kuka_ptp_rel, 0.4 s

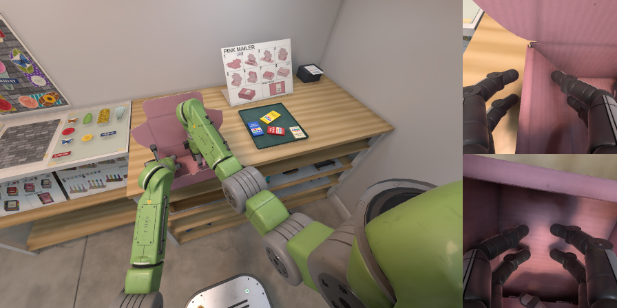R joints -15 27 45 35 129 136 -48, 612 -59 838, 0 0 -100, -98 -20 0, 25, tips 18 -21 147, 18 21 147, -18 21 146, -18 -21 146. L joints -18 -20 59 74 5 -77 132, 625 89 862, 77 2 -64, 3 -100 0, 40, tips 18 21 147, 18 -35 147, -18 -36 147, -18 46 147. Torso joints 618. Base. Head -19 50. Camera 103 -25 1461, 61 -21 -76, -32 -95 0

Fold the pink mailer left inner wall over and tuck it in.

R: PTP_REL {A1 0.01, A2 -0.20, A3 0.20, A4 0.10, A5 -0.07, A6 0.11, A7 -0.09}
R: GRIP(34.3)
L: PTP_REL {A1 0.89, A2 -0.67, A3 0.49, A4 0.68, A5 0.85, A6 -0.28, A7 -0.92}
L: GRIP(0.0)
L: SET_thumb({thumb_x 0.1, thumb_y -26.9, thumb_z -13.0})
L: SET_index({index_x 0.0, index_y 37.6, index_z -13.6})
L: SET_middle({middle_x 0.0, middle_y 37.6, middle_z -12.9})
L: SET_ring({ring_x 0.0, ring_y -38.0, ring_z -8.7})
